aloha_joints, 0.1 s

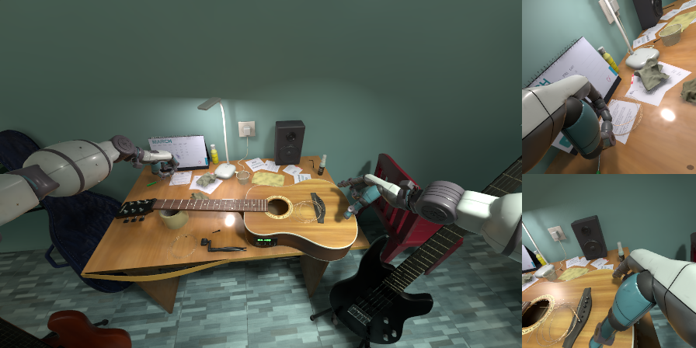R joints 47 84 -41 117 60 -18 75, 654 -350 135, 19 68 -71, 96 -26 1, 86, tips 21 -15 151, 22 130 153, 8 54 92. L joints 102 41 -89 51 117 -41 -47, 962 355 45, 7 -6 -100, -77 64 -10, 0, tips 24 -48 133, 28 -66 136, 9 -56 80. Torso joints 424. Base. Head -6 40. Camera 225 -8 636, 76 -8 -64, -10 -99 0
[1.786, 0.717, -1.549, 0.889, 2.043, -0.712, -0.816, 0.00, 0.024, -0.048, 0.133, 0.028, -0.066, 0.136, 0.009, -0.056, 0.080, 0.828, 1.463, -0.722, 2.051, 1.043, -0.318, 1.314, 0.72, 0.021, -0.015, 0.151, 0.022, 0.130, 0.153, 0.008, 0.054, 0.092, 0.424, 0.000, 0.000, 0.000, -0.100, 0.700]

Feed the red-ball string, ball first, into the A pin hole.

[1.848, 0.769, -1.567, 0.985, 1.992, -0.707, -0.682, 0.00, 0.025, -0.051, 0.131, 0.029, -0.062, 0.134, 0.009, -0.056, 0.080, 0.826, 1.466, -0.722, 2.053, 1.039, -0.315, 1.319, 0.72, 0.021, -0.015, 0.152, 0.021, 0.129, 0.153, 0.009, 0.054, 0.092, 0.424, 0.000, 0.000, 0.000, -0.101, 0.700]
